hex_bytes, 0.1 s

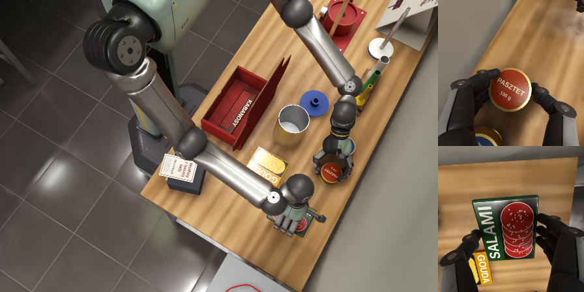R 244 1295 215, 9 99 -14, -52 -8 -85, 97, tips 0 -63 145, 23 52 147, 0 52 146, -23 52 146. L 397 1356 372, -3 78 -63, -98 9 16, 67, tips 0 42 145, 23 -27 146, 0 -43 147, -23 -41 146. Base. Camera 2142, 1 95 33, 100 -1 0

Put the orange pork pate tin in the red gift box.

8008008008008008005A780080080080080080080080080080080080080B8027FD80080080095580081B8008007EF7FD800800800800800800800800800
